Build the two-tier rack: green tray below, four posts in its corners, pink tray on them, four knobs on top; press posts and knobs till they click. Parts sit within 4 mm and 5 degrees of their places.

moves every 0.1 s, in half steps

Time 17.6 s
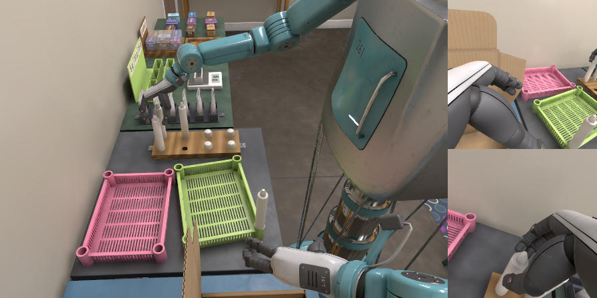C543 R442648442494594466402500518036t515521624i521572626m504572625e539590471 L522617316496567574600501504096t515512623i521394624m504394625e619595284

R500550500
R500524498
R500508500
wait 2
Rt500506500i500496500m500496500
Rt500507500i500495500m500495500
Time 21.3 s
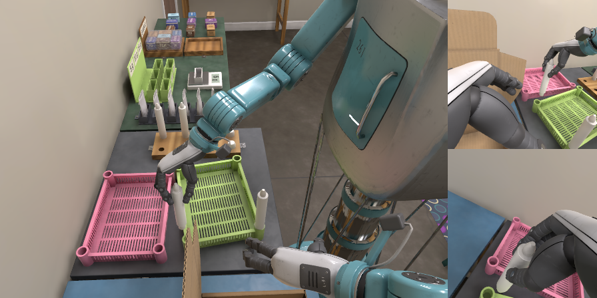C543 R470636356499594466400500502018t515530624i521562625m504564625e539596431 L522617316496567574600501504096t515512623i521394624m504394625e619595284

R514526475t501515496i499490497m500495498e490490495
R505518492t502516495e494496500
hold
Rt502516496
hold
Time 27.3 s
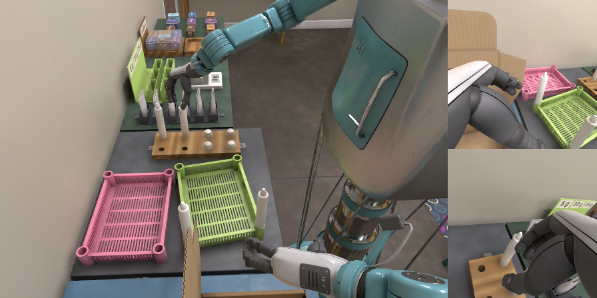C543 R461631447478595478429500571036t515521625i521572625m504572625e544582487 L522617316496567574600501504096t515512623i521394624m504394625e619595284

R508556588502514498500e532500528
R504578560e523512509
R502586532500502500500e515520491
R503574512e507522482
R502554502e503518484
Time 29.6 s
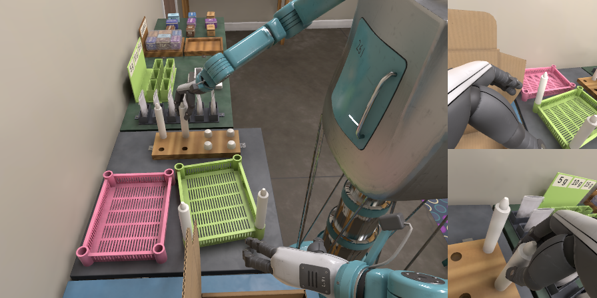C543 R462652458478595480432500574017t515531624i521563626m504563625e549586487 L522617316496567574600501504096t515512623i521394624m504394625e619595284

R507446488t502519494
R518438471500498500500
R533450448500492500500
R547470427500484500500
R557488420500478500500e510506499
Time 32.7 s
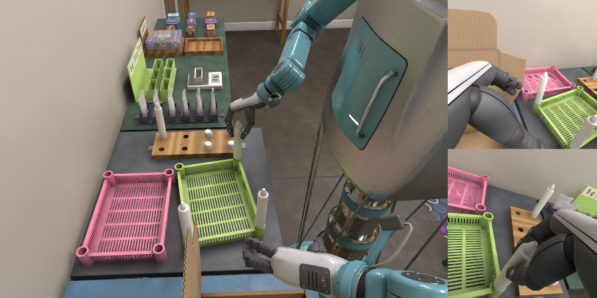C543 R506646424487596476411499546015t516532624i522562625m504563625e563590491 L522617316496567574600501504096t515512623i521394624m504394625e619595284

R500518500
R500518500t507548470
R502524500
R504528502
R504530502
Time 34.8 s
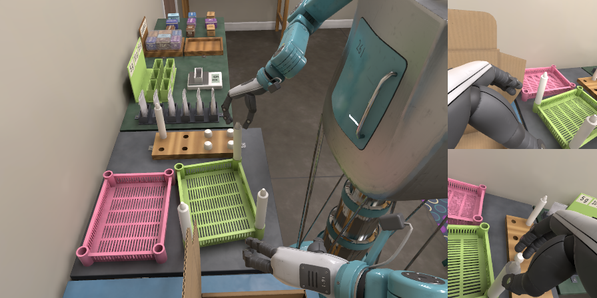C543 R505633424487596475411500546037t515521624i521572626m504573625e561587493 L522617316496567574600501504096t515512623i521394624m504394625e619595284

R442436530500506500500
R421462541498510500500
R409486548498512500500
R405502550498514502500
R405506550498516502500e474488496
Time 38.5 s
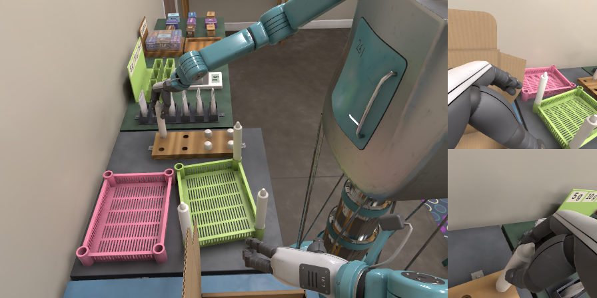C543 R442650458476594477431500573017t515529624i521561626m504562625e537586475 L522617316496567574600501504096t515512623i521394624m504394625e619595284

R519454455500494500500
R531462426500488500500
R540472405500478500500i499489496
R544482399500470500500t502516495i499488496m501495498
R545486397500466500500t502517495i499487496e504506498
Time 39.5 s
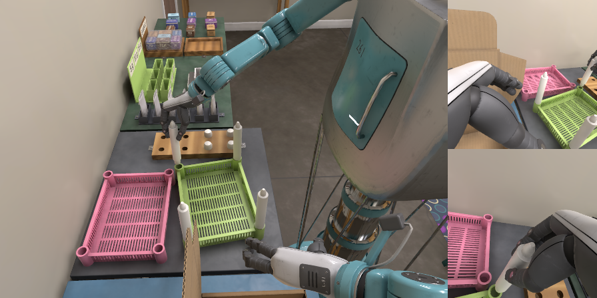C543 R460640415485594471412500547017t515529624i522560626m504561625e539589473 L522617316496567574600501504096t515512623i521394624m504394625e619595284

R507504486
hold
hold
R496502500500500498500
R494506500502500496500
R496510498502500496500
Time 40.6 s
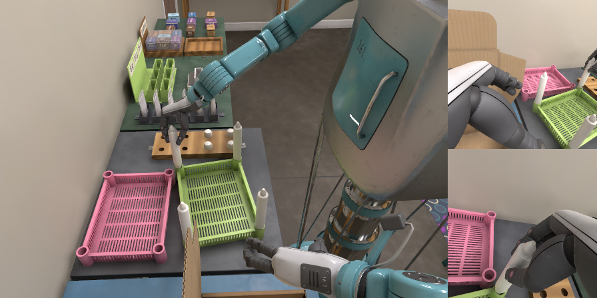C543 R460642414486595471412501547016t516530624i522560626m504561625e538590471 L522617316496567574600501504096t515512623i521394624m504394625e619595284

hold
hold
hold
R504506500
R504494500
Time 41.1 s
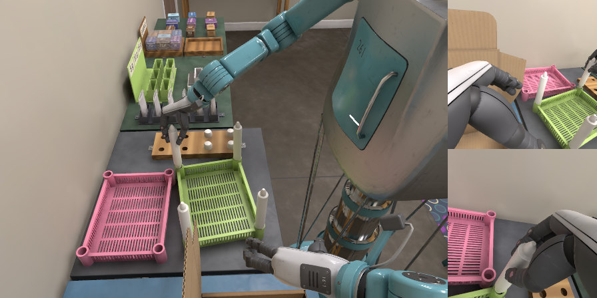C543 R460642415487595471412502547016t516529624i522560626m504561625e538590471 L522617316496567574600501504096t515512623i521394624m504394625e619595284

R502490500
R500486500
hold
hold
hold
R500500500504500502500
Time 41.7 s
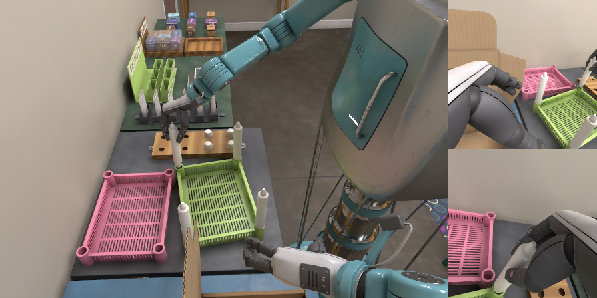C543 R460640415487595471412502547016t516529624i522560626m504561625e538589471 L522617316496567574600501504096t515512623i521394624m504394625e619595284

R500502500506500502500
R500502498504500502500
R500504500
R500510500
R500514500
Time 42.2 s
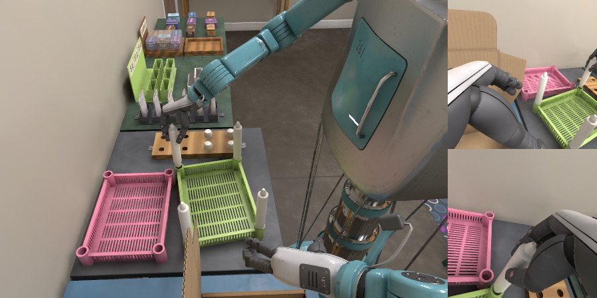C543 R460641415486596474412499547016t516529624i522560626m504561625e538590470 L522617316496567574600501504096t515512623i521394624m504394625e619595284

R502516500
R502516500
R500512500
hold
hold
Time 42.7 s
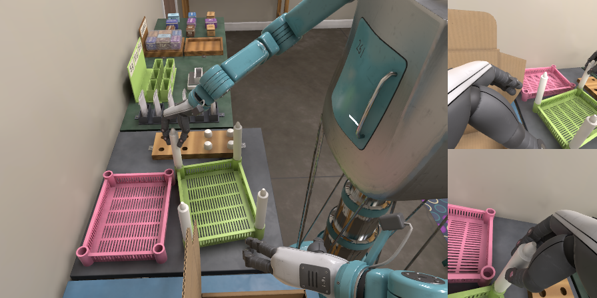C543 R460644415486596474412499547016t516529624i522560626m504561625e539591469 L522617316496567574600501504096t515512623i521394624m504394625e619595284

hold
R500506500t504530488i497479491m501489495
R500514500t506545475i497468483m501483491
R500520500t507548472i498466481m501482491
R500520500t507548471
R502522500
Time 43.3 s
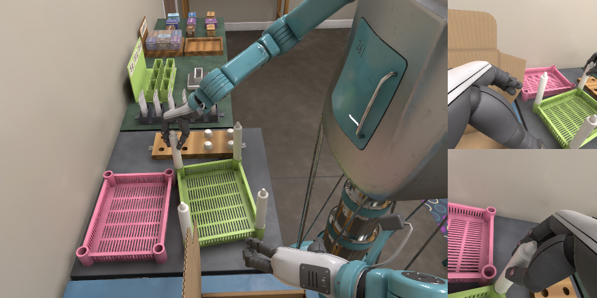C543 R460647414485595474412499547014t516531624i521560625m504561625e539591469 L522617316496567574600501504096t515512623i521394624m504394625e619595284

R504528502i498465481
R504534502i498465480m501482491e500502494
R506538502502500496500
R506538502
hold
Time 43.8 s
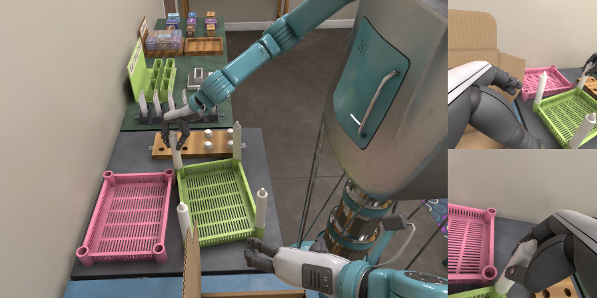C543 R460647414484595474411497546014t517531623i521559625m503560624e539591468 L523617316496567574600501504096t515512623i521394624m504394625e619595284

hold
R504518504t502527490i499482493m501491497 L494482500t500495501i500505501m500506500
R506502504t500501500i500500501m500500501 L494458500t500489501i500511501m500511500
R502500502t500499500i500501500m500501500 L494432502i500512501m500512500
R500500500t500499500i499502500m500502500 L494414506t500488500i500512500m500512500
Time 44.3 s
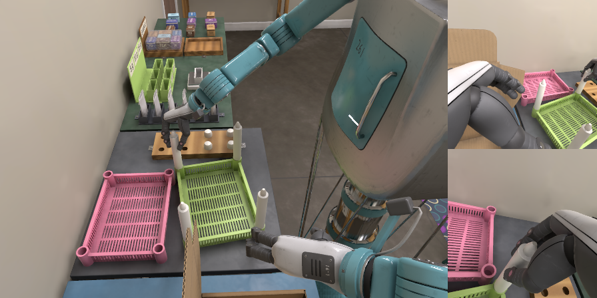C543 R460647415486596474411499547018t517528624i522561626m503562625e539591469 L521607316496568574600501504081t515502624i521406626m504405625e618593281

Rt500499499i499502499m500502499 L489400513t500488500i500511500m500512500
Rt500499499i499502499m500503499 L479398517t500487500i500511500m500512500
R500500500t499493499i499510499m500510500 L464404528t500487500i500511500m500512500
R500496500t498492500i499512499m501511501 L452414539t500488500i500511500m500512500
R500478500t498494501i500509500m501507501 L439428550t500494500i500507500m500507500e379484458
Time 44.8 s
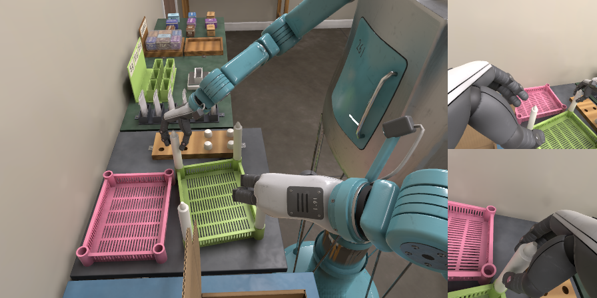C543 R460647415486596475412499547035t516522623i521572625m503572625e539591469 L513583323497568573600501504046t515484624i521423626m504423625e601589269

R500458500t499498501i500503501m501502501 L425442553t501487498i500509499m500505499e368482471
R498432500 L413450546t500501500i500502500m500502500e367480487
R498412500 L408450536t500498500i500502500m500503500e372478502
R496398500502496502500i500499500 L403450524t501487498i500510498m500506499e379478516
R496396500504488502500 L403454516t503466489i499523493m500512496e387478525
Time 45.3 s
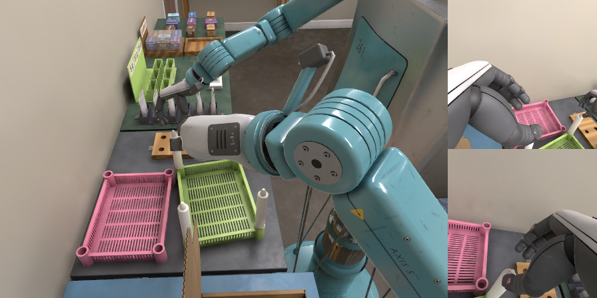C543 R460629415485596475411498546037t516521624i521573626m504572625e536586473 L493571332497568573600500504035t516478624i521429625m504428625e568584266

R494406498506478504500 L406456510t500499500i500501500m500501500
R494420498510468505500 L414460508t499511502i500491502m500496501
R494430498512464505500 L434468502
R494436498512464505500 L454478501m500497501
R494440498512464507500e485460523 L476490500
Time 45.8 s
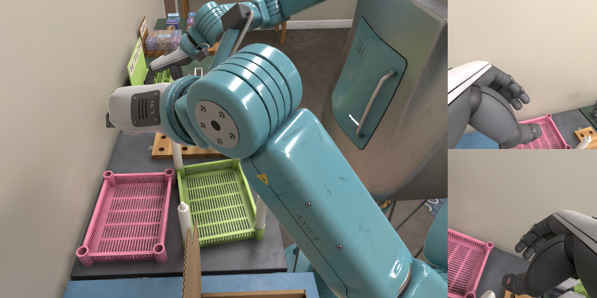C543 R458606414487597481402490517036t516521624i521572626m504572625e531576478 L473561334497568574600500504035t515478624i521428625m504428625e548578272

R494442498512464507500e487458523
R494442498512464507500
R494442496512464507500
R492442499512464505500
R492440497512464505500
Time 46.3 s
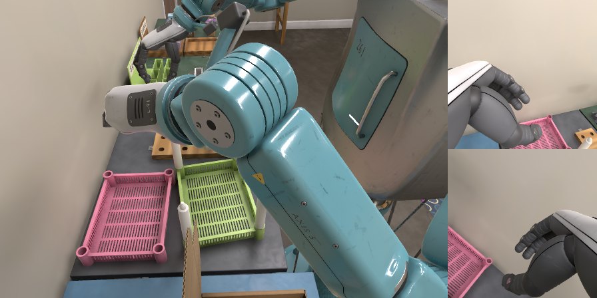C543 R457591414486598488403484483036t516521624i521572626m504572625e528566483 L473561334496567574600501504036t515478624i521428625m504428625e547577272

R492438499510466505500
R492438499510468505500
R492446501508476505500
R494458498504484504500
R496478498502492502500
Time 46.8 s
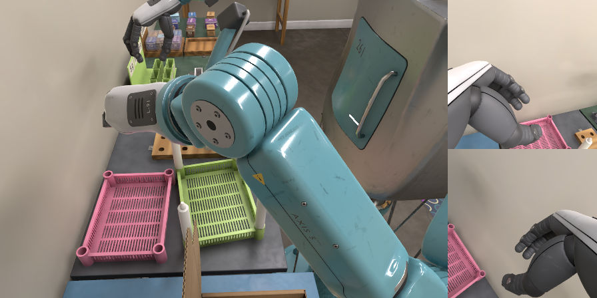C543 R455578414484598492410482461036t516521624i521572626m504572625e525558484 L473561334496567574600501504036t515478624i521428625m504428625e547577272

hold
R500500500
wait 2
B500497501
B499488503
B497474505
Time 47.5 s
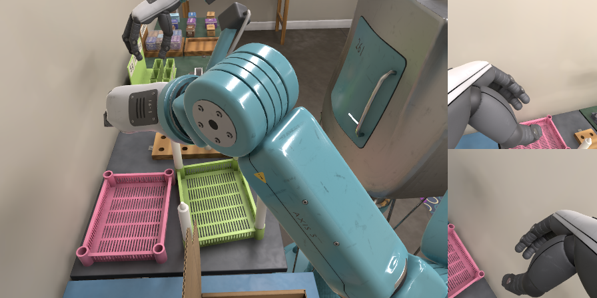C543 R455577415484598492410482460036t516521624i521572626m504572625e525557486 L473561335496567574600501505036t515478624i521428625m504428625e548577274

L500498508 B496461508
B496450510
B496443512
B495439513
B495439513
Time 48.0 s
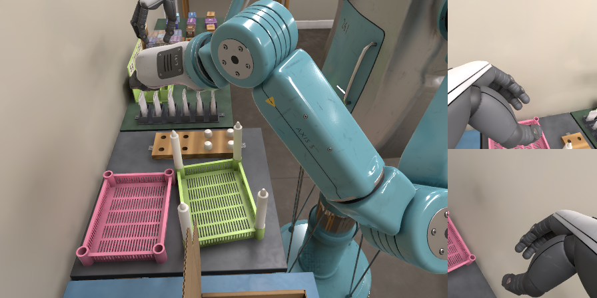C543 R454577440484598491412482457036t516521624i521572626m504572625e522557510 L476561361493567574600501509036t515478624i521428625m504428625e553577300

B495442512
B495448511
B496457510
B497468507
B499481504
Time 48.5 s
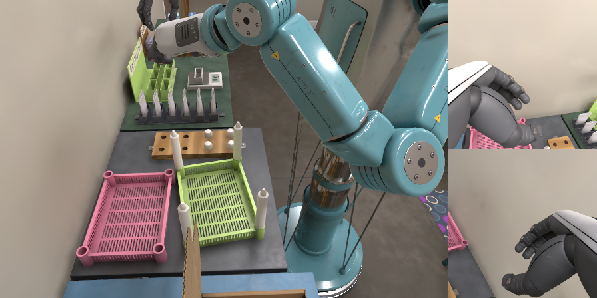C543 R453577459485598490413482454036t516521624i521572626m504572625e518557534 L478561381490568573599501513036t515478624i521428625m504428625e557577324

hold
hold
hold
hold
hold
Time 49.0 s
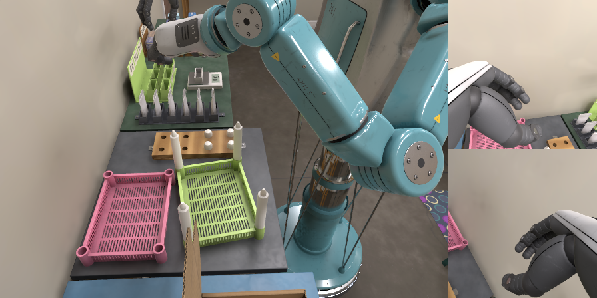C543 R453577459485598491413482453036t516521624i521572626m504572625e517557535 L478561380490567573599501513036t515478624i521428625m504428625e557577326

hold
hold
hold
hold
hold
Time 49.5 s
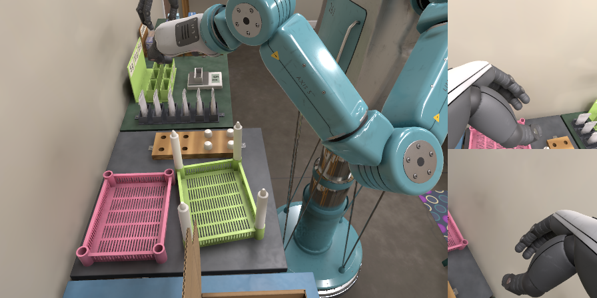C543 R453577459485598490413482454036t516521624i521572626m504572625e517557535 L478561381490567573599501513036t515478624i521428625m504428625e557577326

R500502500 L500502500
R500508500e500512498 L500508500e500506498
R500518500e500528494 L500516500e500514496
R500528500e498544494 L500528500e498524496
R498536500e496552494 L498538500e498534494
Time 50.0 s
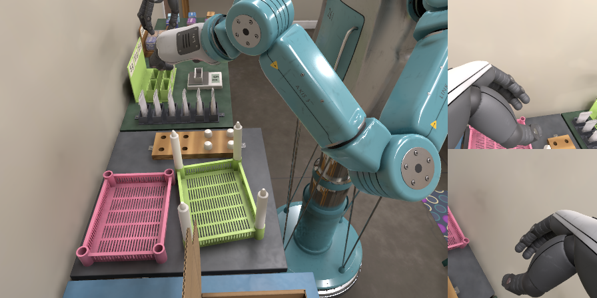C543 R453582459485598491413482454036t516521624i521572626m504572625e517563534 L478566381490568573599501513036t515478624i521428625m504428625e558580325

R498548498e496558494 L498548500e500544494
R500556498e498562496 L498554500e502548496
R500556500e500562496 L500556500e504548496
R500548500e498556498 L500550500e502544496
R500542500e496550498 L500542500e498540496
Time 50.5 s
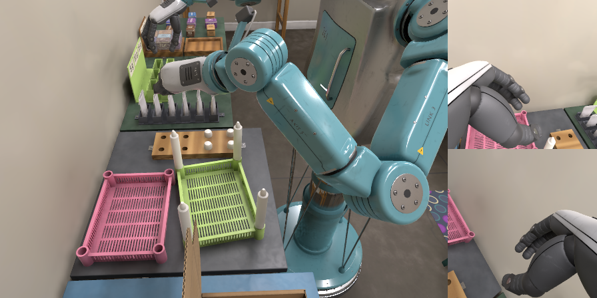C543 R453594459485598490413482454036t516521624i521572626m504572625e517578533 L477578381490567573599501513036t515478624i521428625m504428625e558592324

R500540500e496548498 L500540500e496540496
R500540500e494548498 L500540500e496540496
R500544500e494550498 L500542500e496542494
R500546500e494552498 L500544498e496544494
R500546500e494554498 L500546500e496546494
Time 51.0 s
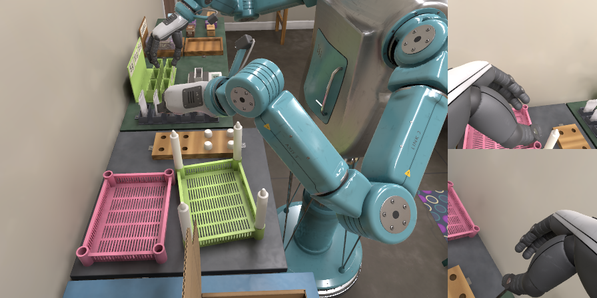C543 R453605459485598490413482454036t516521624i521572626m504572625e516591533 L477589381490568573599501513036t515478624i521428625m504428625e558603323

R500546500500500498500e494554498 L500546500e496546494
R500546500e494554498 L500546500e496544494
R500544500e494552498 L498544500e496544494
R500544500e494552500 L500544500e496542494
R500544500e494552500 L500542500500500498500e496542494
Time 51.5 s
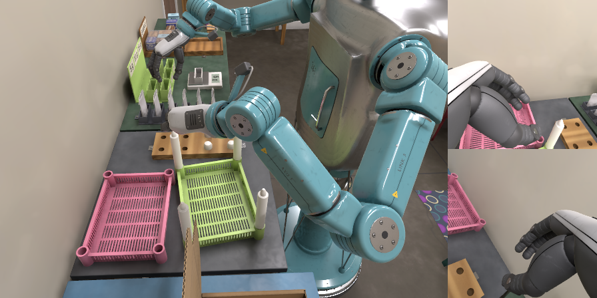C543 R453617459485598490413483454036t516521624i521572626m504572625e514605533 L477601381490567573599501513036t515478624i521428625m504428625e557615321

R500544500e494552500 L500544500e496542494
R500542500e494550500 L500542500500500500500e496542494
R500540500e492550498 L500540500e498540492
R500538500e492550498 L500538500e496538492
R500538500e492550498 L500538500e496538490
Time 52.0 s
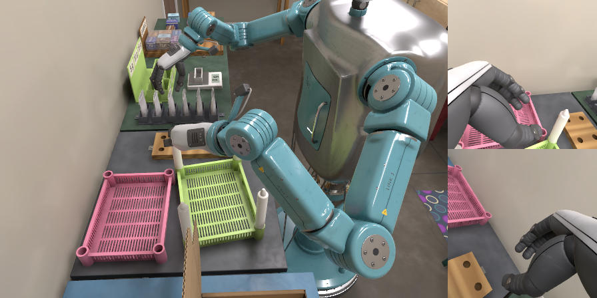C543 R453629459485598490413483454036t516521624i521572626m504572625e512618532 L477613381490568573599500513036t515478624i521428625m504428625e556625319

R500534500500500502500e490548498 L502536500e494536490
R500524500e488544496 L502526500e492532490
R500512500e490530496 L502514500e494518492
Re496512496 Le500504494
R502500500
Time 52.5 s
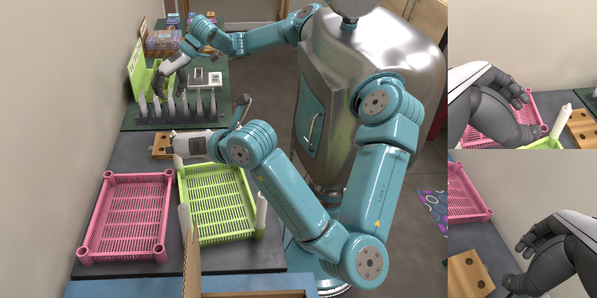C543 R453633459484598490413482454036t516521624i521572626m504572625e510627531 L478617381490568573599500513036t515478624i521428625m504428625e555631317

R502502500
L500504500500500500500
hold
hold
Le508480484
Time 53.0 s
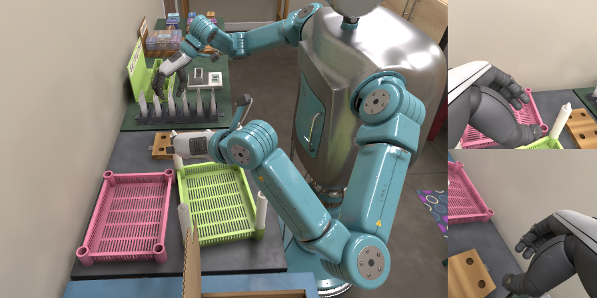C543 R453633459485598490413482454036t516521624i521572626m504572625e510627531 L478617381490568573599501513036t515478624i521428625m504428625e555631317

Le517452464
Le523434456
Le523430460
Le519432468
Le516438474
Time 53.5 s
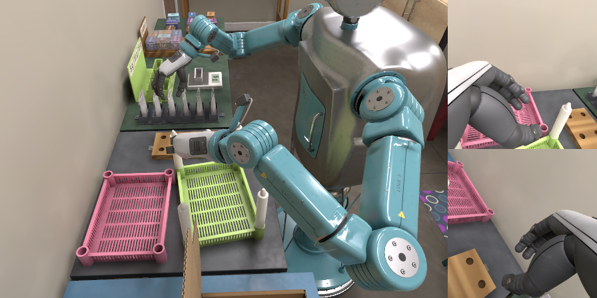C543 R453633459485598490413482454036t516521624i521572626m504572625e510627531 L478617381490568573599501513036t515478624i521428625m504428625e560616308

Le512442480
Le512450484
Le508452488
Le508456490
Le508460492
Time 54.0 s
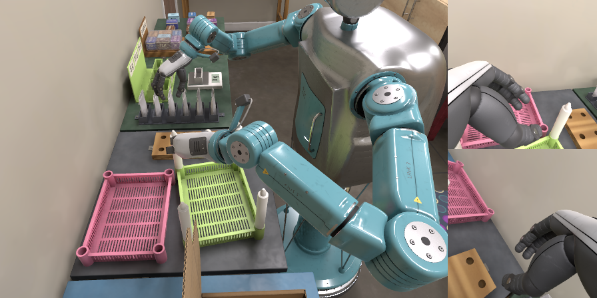C543 R453633459485598490413482454036t516521624i521572626m504572625e510627531 L478617381490567573599501513036t515478624i521428625m504428625e562603304

Le504464496
Le504466496
Le502468498
Le500468500
Le504470498
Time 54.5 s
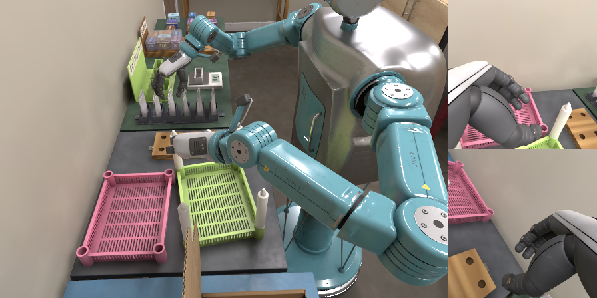C543 R453633459485598490413482454036t516521624i521572626m504572625e510627531 L478617381490567573599501513036t515478624i521428625m504428625e564594303

Le504470498
Le502470500
Le498472502
Le500470502
Re502498500 Le500468502
